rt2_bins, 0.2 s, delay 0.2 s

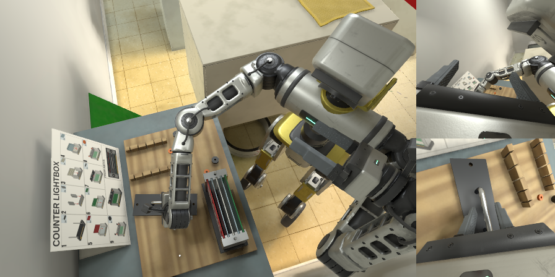R 547 -252 893, -3 -57 -82, -64 -62 45, 40. L 298 18 1430, 0 -100 -6, -84 3 -53, 110. Base. Camera 576 43 1845, -31 -34 -89, -69 72 -3

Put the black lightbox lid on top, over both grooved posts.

0 128 128 128 128 128 128 255 128 128 128 128 128 128 0 128 128 128
